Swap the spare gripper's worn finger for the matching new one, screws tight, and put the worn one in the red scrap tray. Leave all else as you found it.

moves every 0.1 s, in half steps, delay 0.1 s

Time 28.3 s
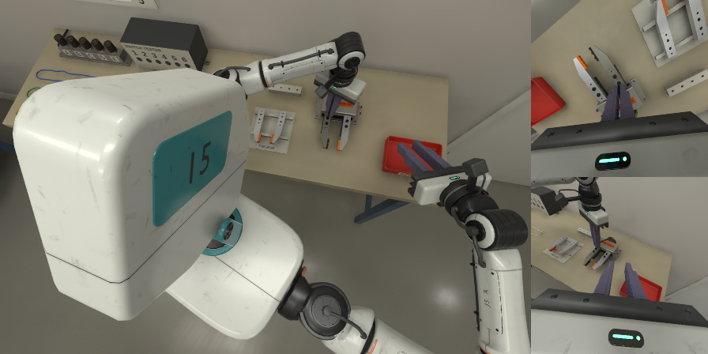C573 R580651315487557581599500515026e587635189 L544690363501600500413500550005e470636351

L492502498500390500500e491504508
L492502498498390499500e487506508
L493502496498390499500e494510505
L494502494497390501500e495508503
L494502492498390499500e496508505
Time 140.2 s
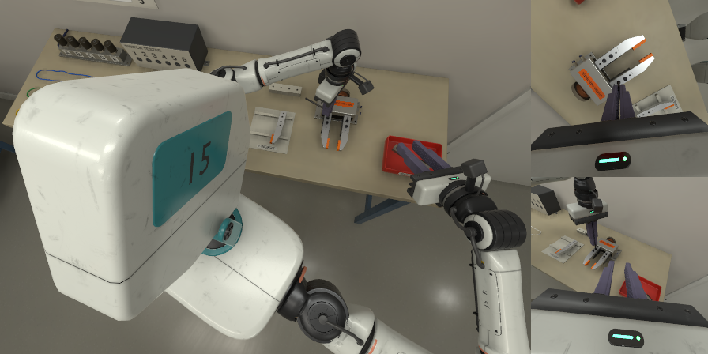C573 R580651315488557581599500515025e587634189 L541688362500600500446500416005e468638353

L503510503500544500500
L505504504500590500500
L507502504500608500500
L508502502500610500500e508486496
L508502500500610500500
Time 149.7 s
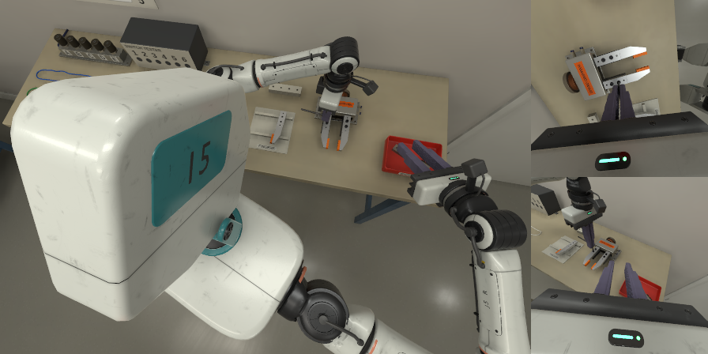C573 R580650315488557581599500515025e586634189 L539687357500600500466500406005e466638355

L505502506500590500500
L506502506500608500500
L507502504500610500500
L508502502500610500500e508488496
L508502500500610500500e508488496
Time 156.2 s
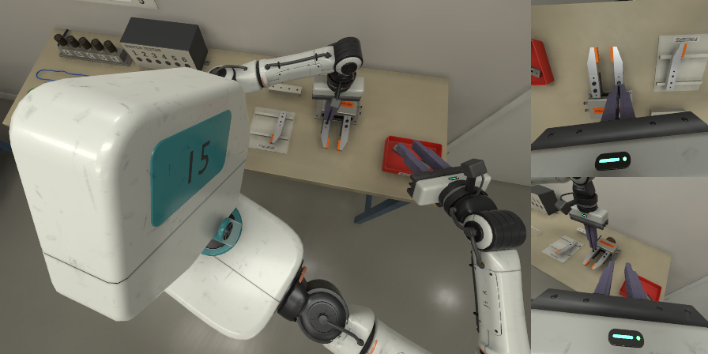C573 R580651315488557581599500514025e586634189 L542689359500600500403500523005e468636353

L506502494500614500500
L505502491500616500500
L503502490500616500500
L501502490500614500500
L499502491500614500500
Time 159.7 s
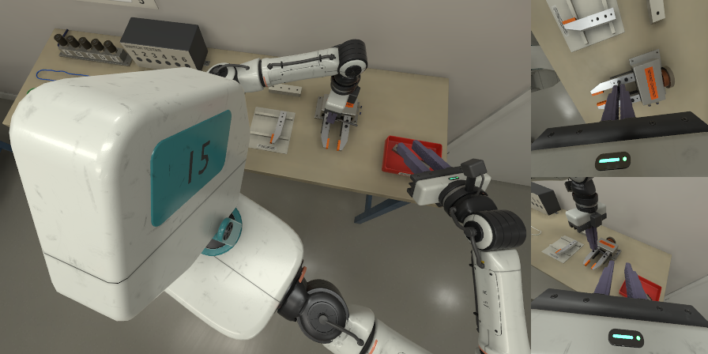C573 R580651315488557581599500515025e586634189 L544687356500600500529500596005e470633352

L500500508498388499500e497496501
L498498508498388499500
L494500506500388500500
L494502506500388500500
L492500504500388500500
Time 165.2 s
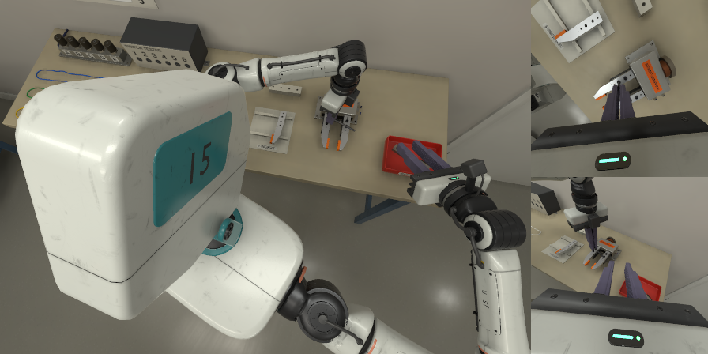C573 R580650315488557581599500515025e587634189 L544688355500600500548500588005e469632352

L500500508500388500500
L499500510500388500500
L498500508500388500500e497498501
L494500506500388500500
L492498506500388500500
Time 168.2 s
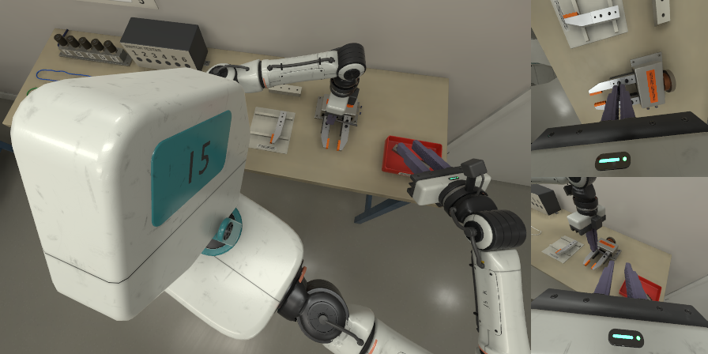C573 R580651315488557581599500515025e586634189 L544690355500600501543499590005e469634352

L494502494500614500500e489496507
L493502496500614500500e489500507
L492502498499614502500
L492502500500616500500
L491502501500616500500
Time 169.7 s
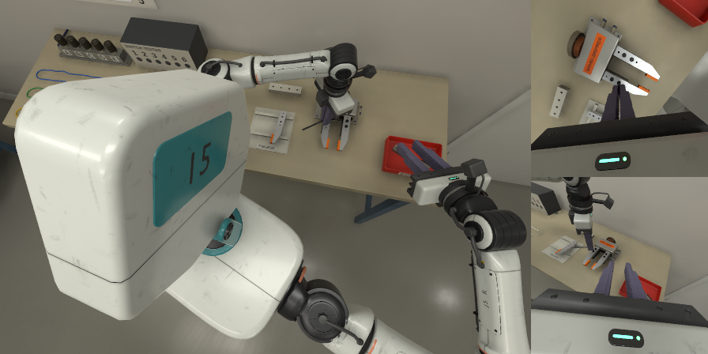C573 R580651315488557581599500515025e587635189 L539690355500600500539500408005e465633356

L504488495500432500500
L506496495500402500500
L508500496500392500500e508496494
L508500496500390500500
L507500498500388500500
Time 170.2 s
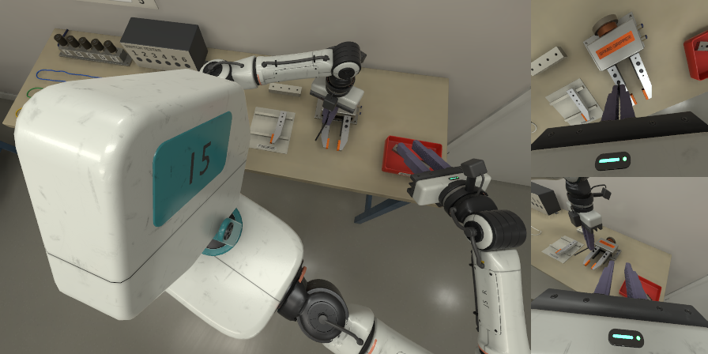C573 R580651315488557581599500515025e587635189 L541688354500600500590500456005e466632355

L508502500500388500500
L508500502500388500500e511498493
L507500504500388500500e508492494
L506498506500388500500
L506500506500388500500
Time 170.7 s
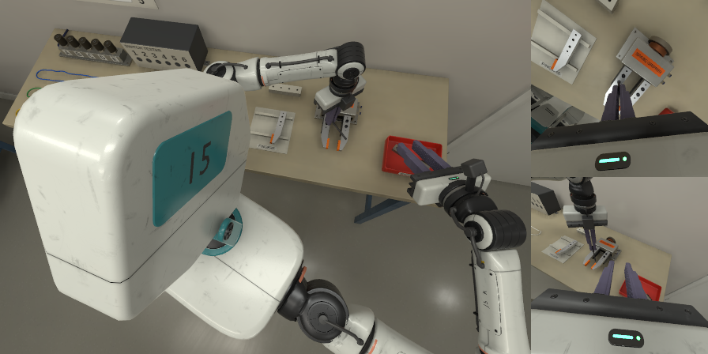C573 R580651315488557581599500515025e587634189 L543688355500600500581500559005e469632353

L505500506500388500500
L502500507500388500500
L500500508500388500500e498498499
L499500510500390500500e496496501
L497498510500390500500e495498503
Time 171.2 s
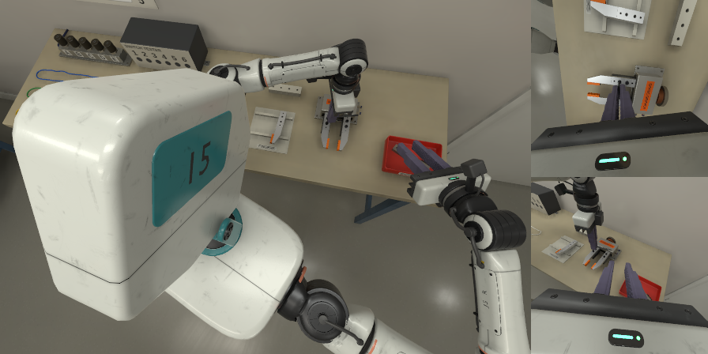C573 R580651315488557581599500515025e587635189 L544688356500600500485500599005e470633352

L494500506498388499500
L492502506498388499500
L492502504500388500500
L493500502500388500500
L491500501500388500500e491498508
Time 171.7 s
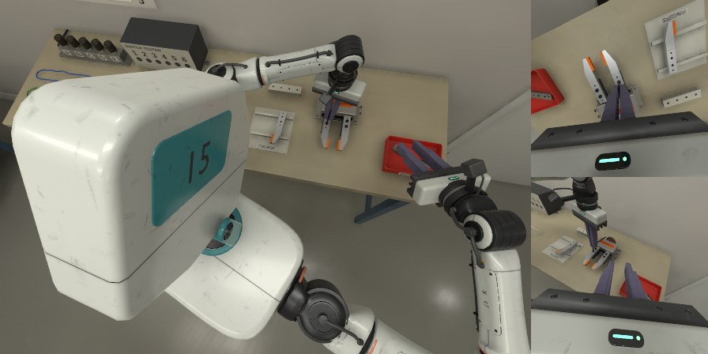C573 R580651315488557581599500515025e586634189 L542688358500600500406500534005e468634353

L492500500500388500500
L492498498500388500500
L494500494500388500500
L494502494500396500500
L495508496500436500500e496504505
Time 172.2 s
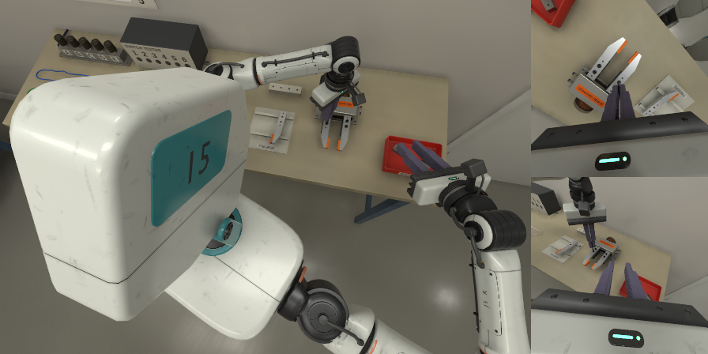C573 R580651315488557581599500515025e586634189 L540688358500600500426500433005e466635355

L500514500500486500500
L503510503500544500500
L505504504500592500500
L507502504500610500500
L510502503500612500500
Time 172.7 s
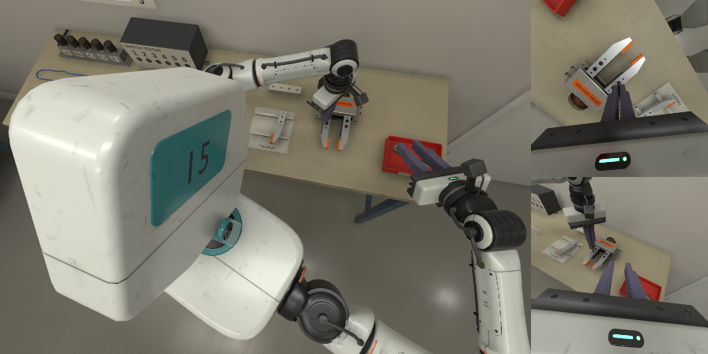C573 R580651315488557581599500515025e586634189 L540690358500600500415500448005e467636355

Re500502500 L510502501500612500500e508490494
L509502499500612500500e508490494
L509502497500612500500e511494493
L508502494500612500500e508498494
L506502494500612500500e506500495
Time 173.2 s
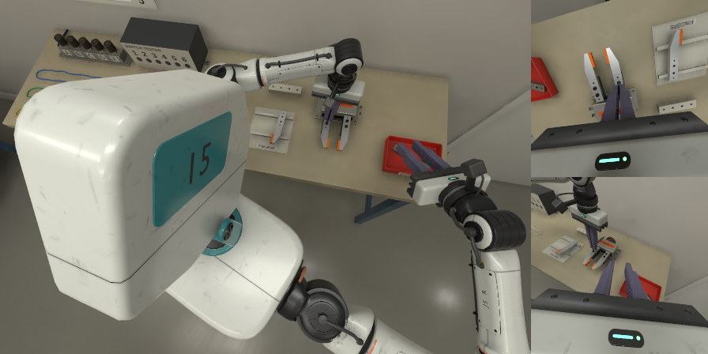C573 R580651315488557581599500515025e587635189 L542690358500600500409500541005e468634353

L507502492500612500500e506498495
L505502491500612500500e505496497
L503502490498612499500e500496500
L501502490498612499500
L499502491500612500500
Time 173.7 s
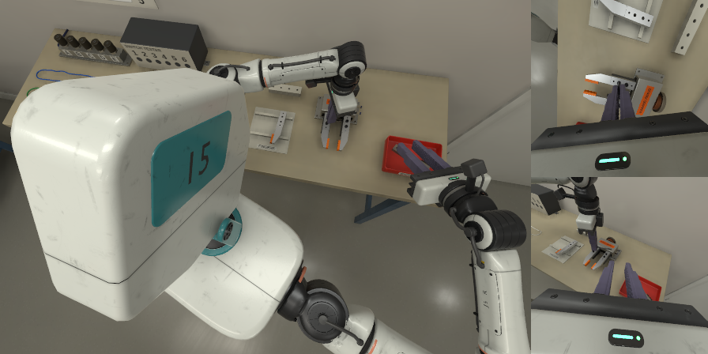C573 R580651315488557581599500515025e586634189 L544690356500600500494500600005e470633352

L497502491500612500500
L494502492500612500500
L494502494498612499500
L493502496498612499500e491494508
L492502498500612500500
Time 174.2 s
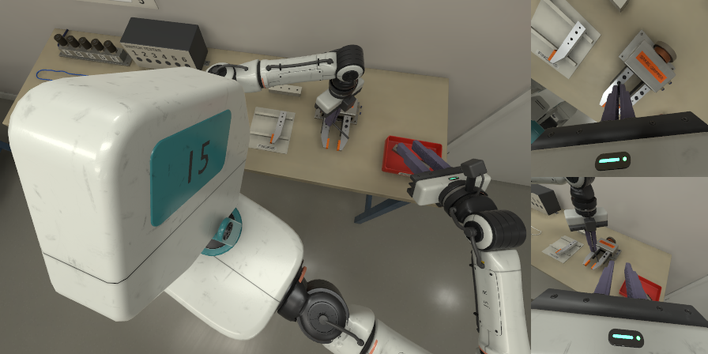C573 R580651315488557581599500515025e586634189 L543690354500600500585500552005e468634353

L492502500500612500500
L491502501500612500500
L493502502500604500500
L496502501500564500500
hold
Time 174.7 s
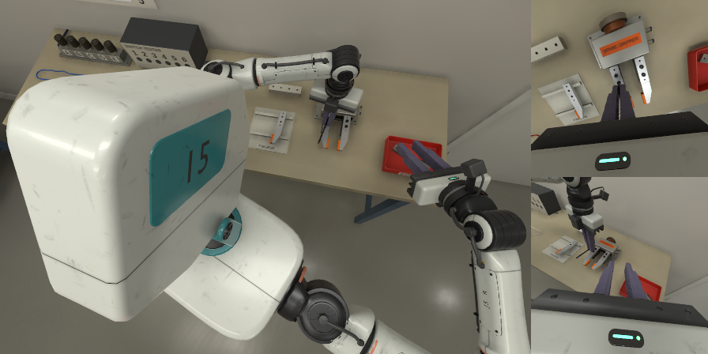C573 R580651315488557581599500515025e586634188 L540690354500600500587500451005e466634355

hold
hold
L499500502500534500500
L497500503500566500500e499496502
L496500505500576500500
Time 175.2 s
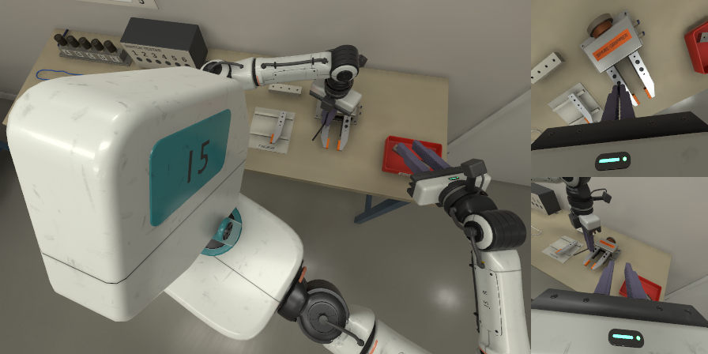C573 R580651315488557581599500515025e586634188 L540690355500600500575500434005e465634355

L498500506500572500500
L499500502500544500500
L500502500500516500500
hold
hold
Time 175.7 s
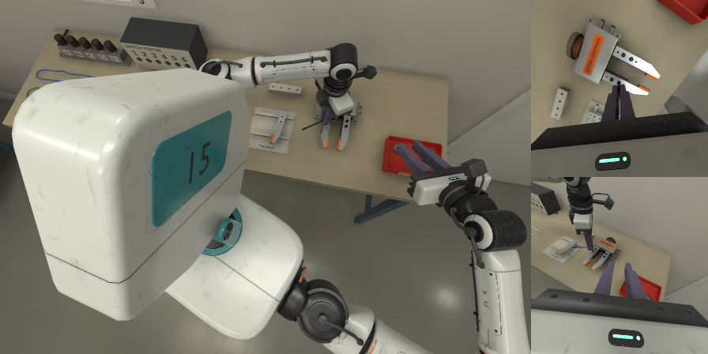C573 R580650315488557581599500515025e587634189 L539690355500600500536500407005e465633356

L501500498500484500500
L501498498500470500500
L501492498500478500500
L501486498500482500500e498484499
L503490497500448500500
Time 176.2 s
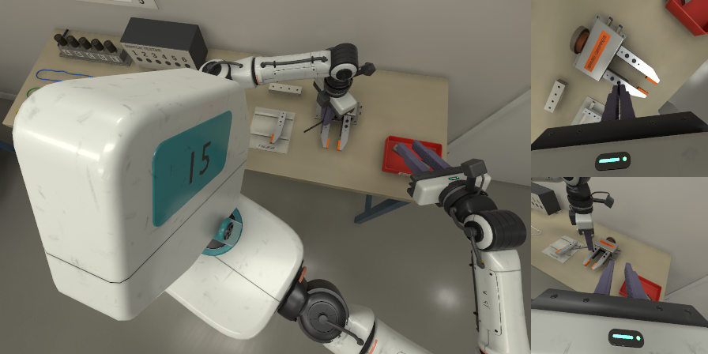C573 R580651315488557581599500515025e587634189 L539689355500600500549500413005e465633356

L506496495500410500500
L508500496500394500500
L507500498500392500500
L507500498500392500500e504500495
L509500499500392500500
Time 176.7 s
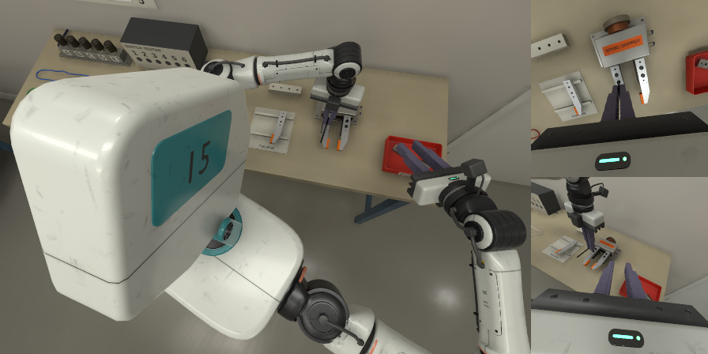C573 R580651315488557581599500515025e586634189 L541688354500600500597500474005e467633354

L510500501500390500500
L508500502500390500500e508494494
L505500506500392500500
L505502506500400500500
L503510503500438500500
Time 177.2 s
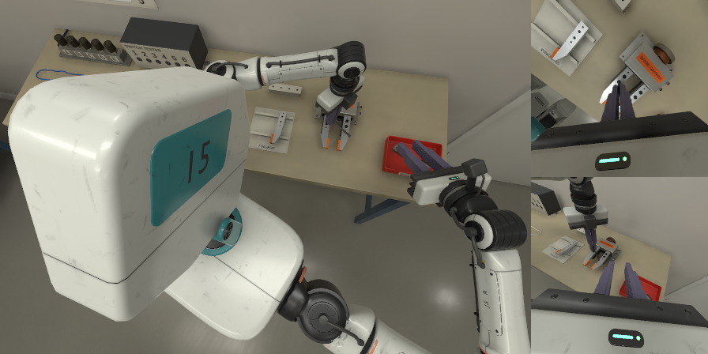C573 R580650315488557581599500515025e586634189 L543688355500600500570500571005e469632353

L502514501500486500500
L499510497500542500500
L495504494500586500500
L494502494500604500500
L493502496500602500500e489496507
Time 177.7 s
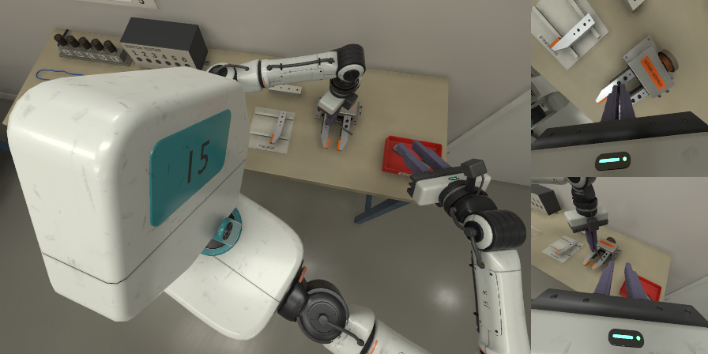C573 R580651315488557581599500515025e586634189 L543690355500600500574500567005e469634353

L497502497500564500500
L498502499500524500500
hold
hold
L500500500500496500500
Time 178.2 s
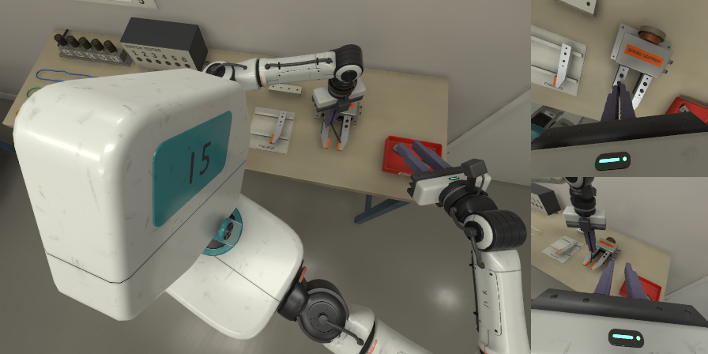C573 R580651315488557581599500514025e587634189 L542690354500600500597500526005e468633354

L500500500500488500500
L502496501500480500500
R500500500500498500500 L502490501500472500500
R498498499501492490500 L503478499501474498500
R494498498502482473500 L504470499501482496500
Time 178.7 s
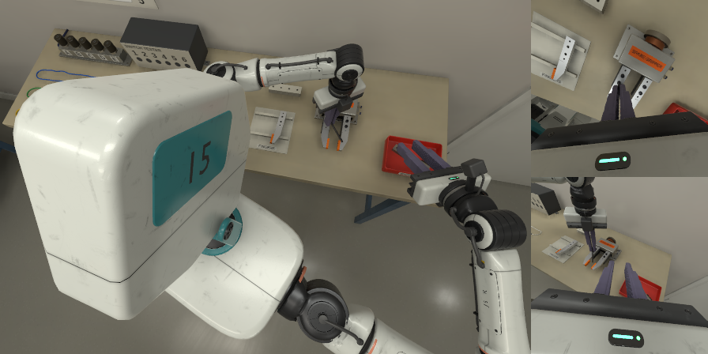C573 R580651315488557581599500515025e587634189 L542689354500600500591500540005e468633353

R488494498506468454500 L509468497497484489500
R484492499508456435500 L518466491494482479500
R482492498509448423500 L526468483488476465500
R480490498509442417500 L534470477483470455500
R480490498510442415500 L539472475478468449500e433534542
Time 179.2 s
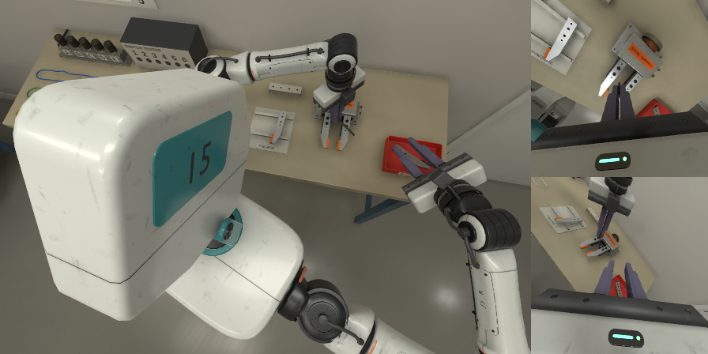C573 R576649315490558581569446548025e587634190 L547679351522597496578485561005e458634360

R480490498510442415500 L542470473475466446500
R480492498508440414500 L540466473469468446500
R478490497505440416500 L539464475464470447500
R480490498505440416500 L539464475462472448500
R482492498507440416500 L537464474461476450500
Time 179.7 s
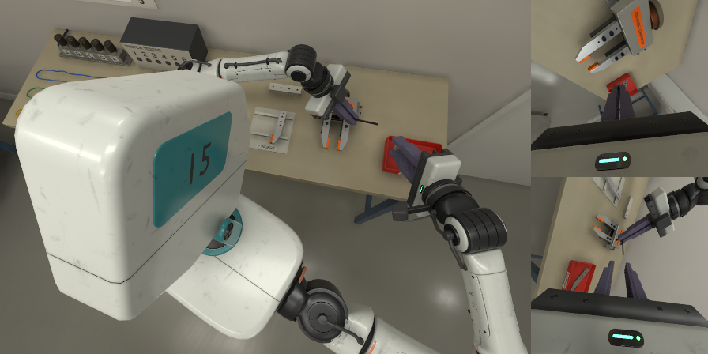C573 R570646314492559580486420558025e588634191 L558671345565575487547474585005e444646366

R481492500507442418500 L533464475460480452500
R482494505503444421500e506490514 L527468479463484457500
R485500521503454438500e512486529 L519476487474490469500
R493506536503468457500e515490538 L511484491485496481500
R499510537501484475500e515494538 L508494496492498491500
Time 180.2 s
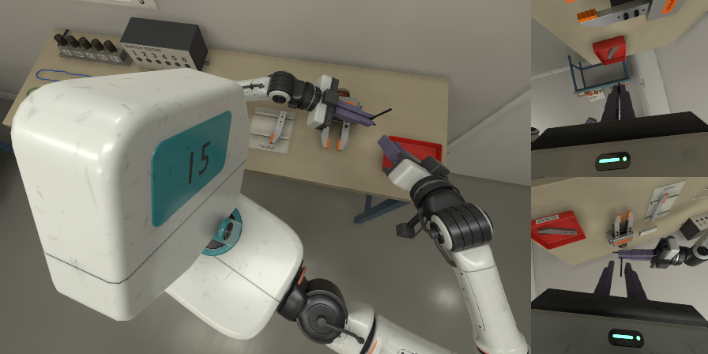C573 R565644316494560580413457526025e590632195 L566662339591537482523492597005e435665364

R501510532500494492500e510492528
R501506517
L499502497500500500500
R500500500
L500500500
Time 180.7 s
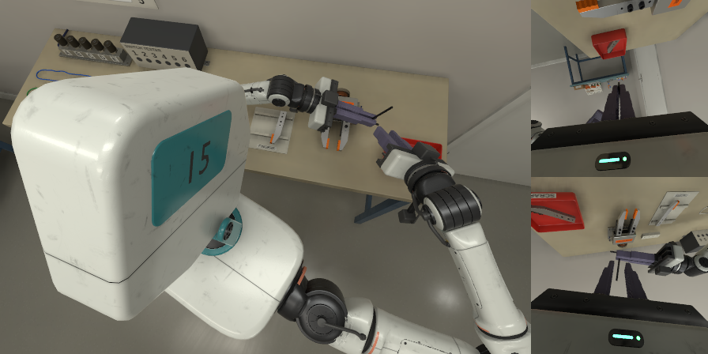C573 R565646323494560579407467518025e592630202 L566661338593533481522494597005e435667363

hold
R501502504
R501504511
R502506521
R504508528
R503512532
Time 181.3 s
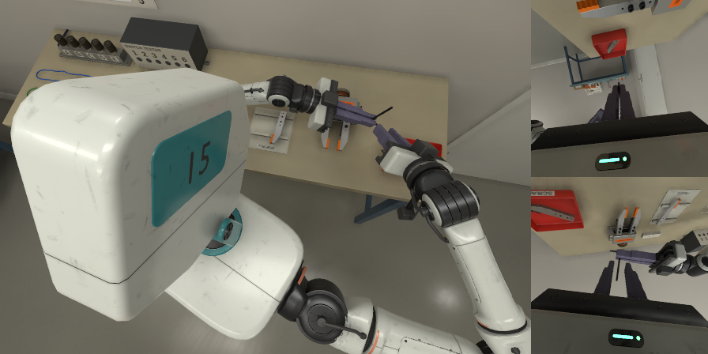C573 R566647325494560580407467518025e593630204 L566661338593533481522494597005e435667363

R502512534
R502510534
R503510530
R504506522
R502504513
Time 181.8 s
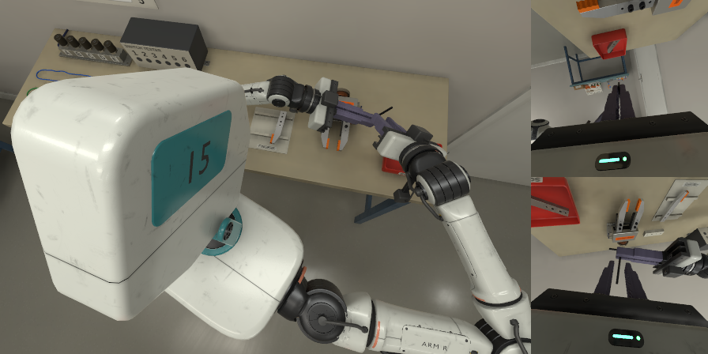C573 R566650334494561579407467518025e595630213 L566661338593533481522494597005e435667363

R500502506
hold
hold
R500500500500500500475
hold
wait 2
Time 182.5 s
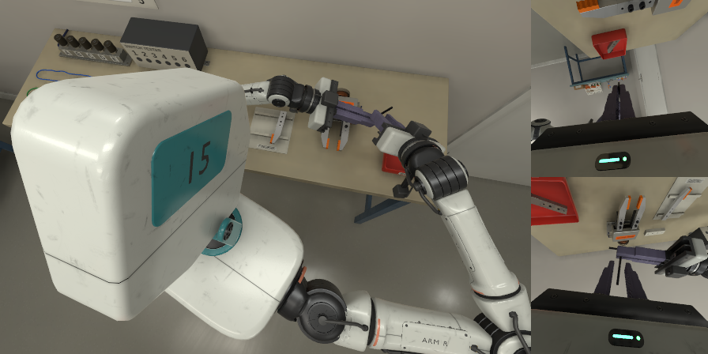C573 R567651336494560579407467519025e595630215 L567661338593533481522494597005e435667363

hold
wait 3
L500500500500500500516
hold
hold
hold
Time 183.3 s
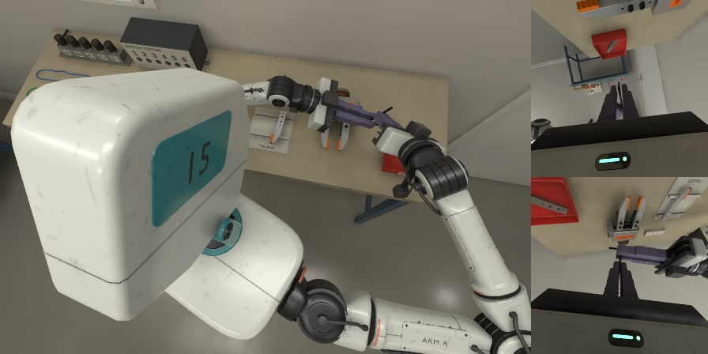C573 R567651336494560579407467519005e595630215 L566661338593533481522494597020e435667363

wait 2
L494498500
L484494503
L467486506
L446478512499500502500
R503502503499506504500 L428466515501500504531
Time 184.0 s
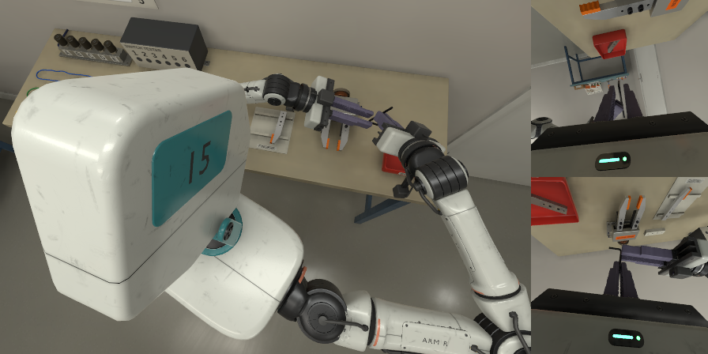C573 R567651336494560579407467518005e595630214 L563660339593533482521494597021e432666364

R513504510498516512500 L417450516501500509500
R527510521498532527500 L416442516502502513500
R544516535497550543500 L417440516503502516500
R557522545498564554500 L433448515502500513500
R564524549500574561500 L453464509501500509500
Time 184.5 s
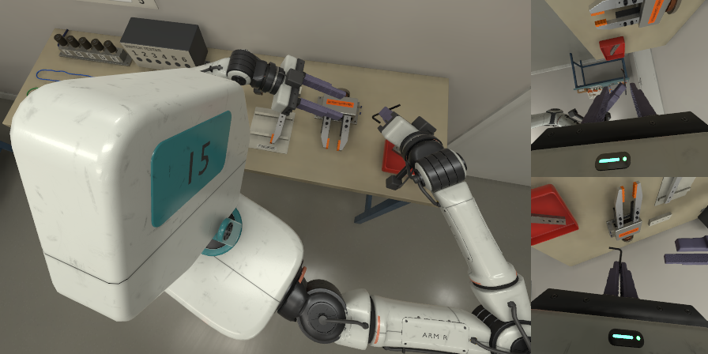C573 R573653341501562579424450540005e596630219 L540646343589541482522494597052e416656369

R566524550502578561500e502500553 L474480504
R566522550506578563500e499500556 L491490501501502503500
R564524549510580562500e497508558
R566526550513580560500e494510559
R566522550515580559500
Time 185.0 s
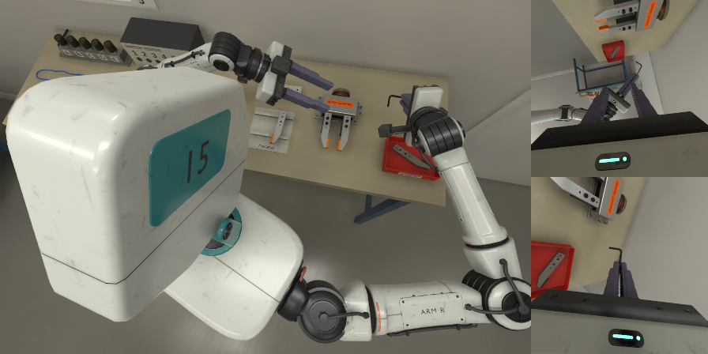C573 R591660355519566573507425566005e596631235 L534641345587546483523494597052e413651370

R565522547518582558500
R565524547523584555500
R566522550525584554500
R564524549526582552500
R562522549528584551500
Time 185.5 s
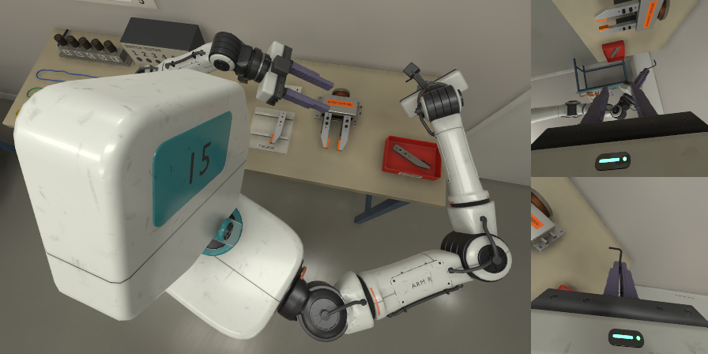C573 R609667369535569563582445515005e592635253 L534641345587546483523494597052e413651370

R563524547531584547500
R561526546533580544500
R553536539529568536500
R537548528521552526500
R522562517514532515500
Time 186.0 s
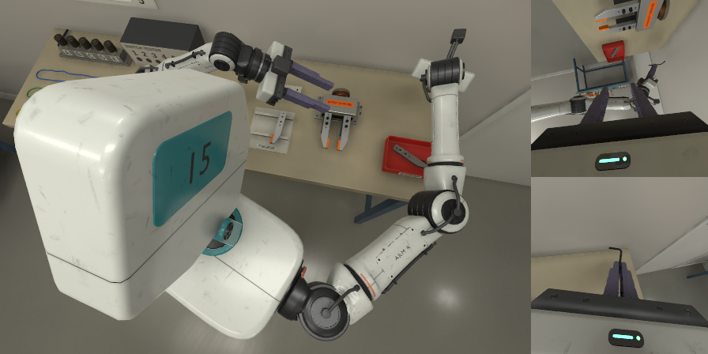C573 R626675381546573550580491441005e581639274 L534641345587546483523494597052e413651370

R510574507507514504500
R504578501
R500578500
R500564500
R500542500
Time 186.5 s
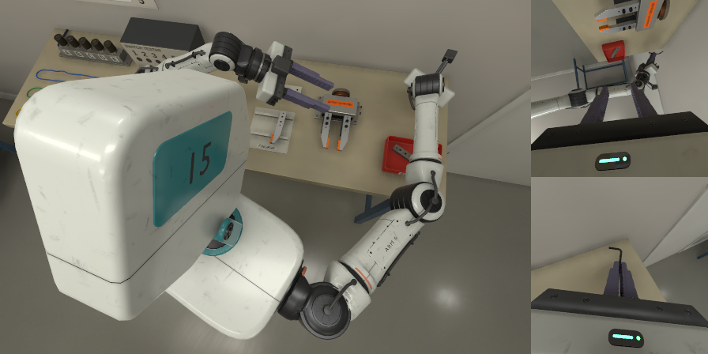C573 R629695384549573548570500429005e576647278 L534641345587545482523494597052e413651370

R498522499
hold
hold
hold
hold
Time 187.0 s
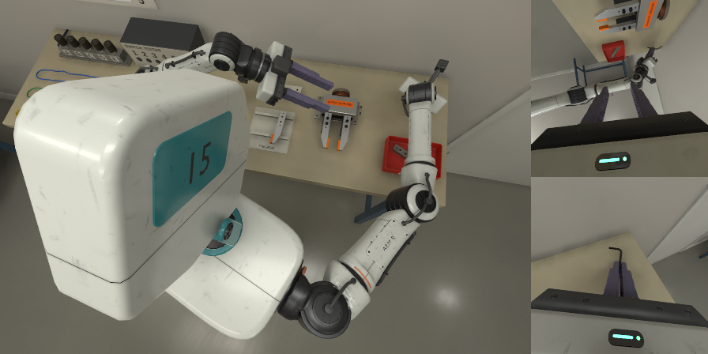C573 R628702383549573548570500429005e576650278 L534641345587545482523494597052e413651370

R502504501
R502508501
R499514502
R500518500
R500520500
R500518500
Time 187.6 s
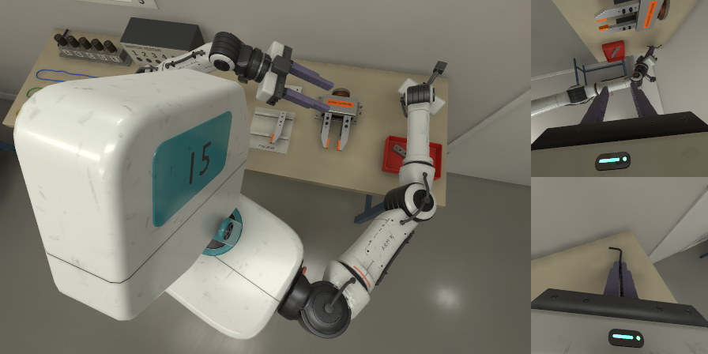C573 R629704384549573548570500429005e575651279 L534641345587545482523494597052e413651370

R500514500
R500510500500500500521
hold
hold
hold
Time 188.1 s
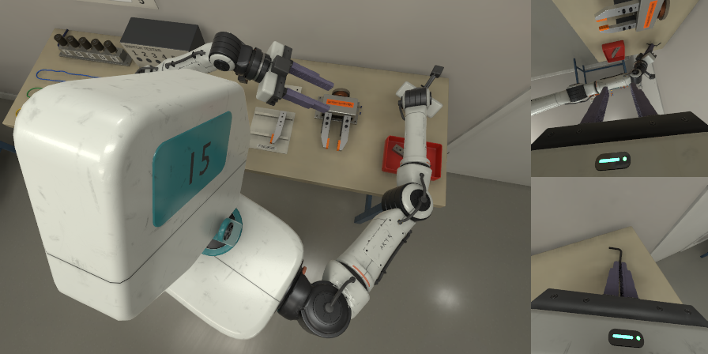C573 R629708384549573548570500429005e574653279 L534641345587545482523494597052e413651370

hold
hold
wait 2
R499492502
R499478502
R500454500
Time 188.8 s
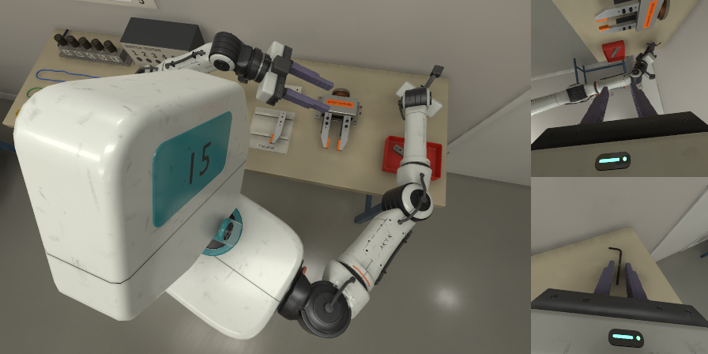C573 R629707384549573548570500429026e574652279 L534641345587545482523494597052e413651370

R499434496500500500538
R492416491
R483406486
R470406476
R460416467
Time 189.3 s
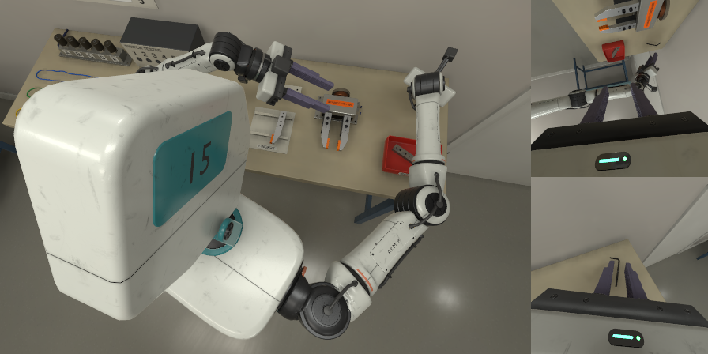C573 R626688382549572548571500429026e579644276 L534641345587545482523494597052e413651370

R467438471
R479464481
R488484492
hold
hold
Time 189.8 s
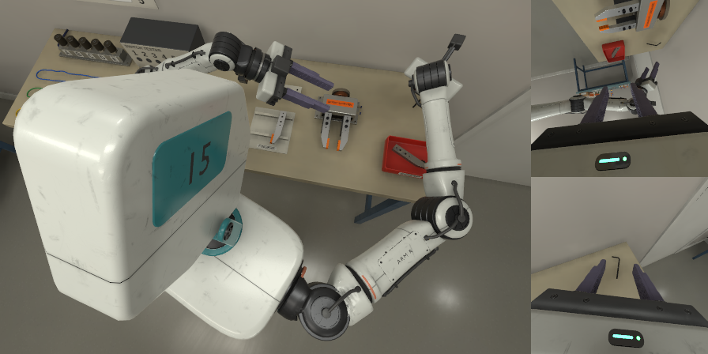C573 R619673376549573548571500429064e584639270 L534641345587545482523494597052e413651370

hold
hold
hold
hold
hold
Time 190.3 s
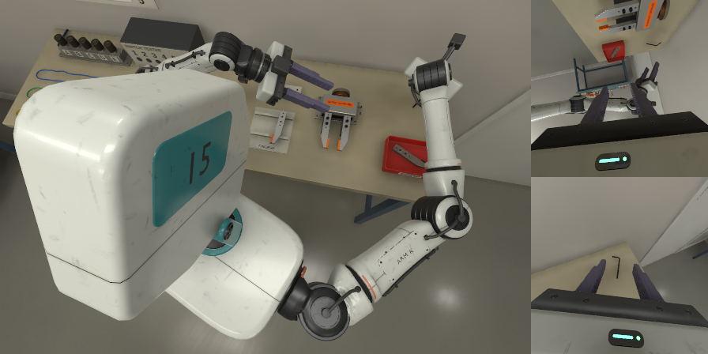C573 R619673376549573548570500429064e584639270 L534641345587545482523494597052e413651370

hold
hold
hold
hold
hold
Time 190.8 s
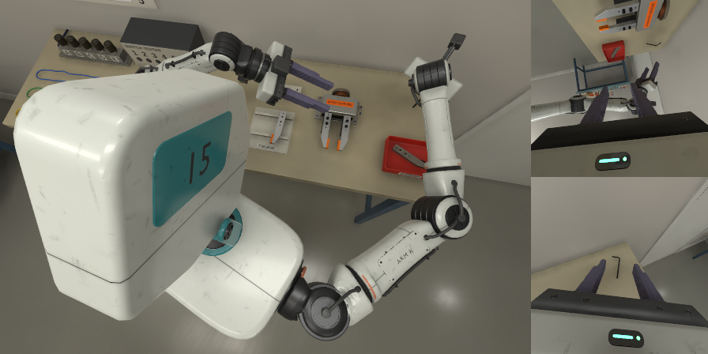C573 R619673376549573548570500429064e584639270 L534641345587545482523494597052e413651370

done
